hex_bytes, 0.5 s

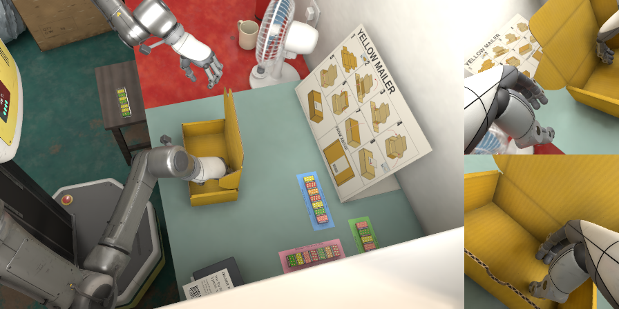R -22 1024 449, -2 100 1, 96 2 29, 39, tips 14 23 134, 25 77 135, 6 78 135, -11 79 131. L -55 901 709, 13 99 -5, -93 14 35, 40, tips 14 -23 134, 25 -79 135, 7 -79 135, -11 -80 131. Base. Camera 1823, 3 89 46, 100 -4 0

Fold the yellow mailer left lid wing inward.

8057FF7FF8008008008E480080080080A80F7FA8008008008008008007CC6DF83E8367784949DE800800800800800800800800800800800800800800800
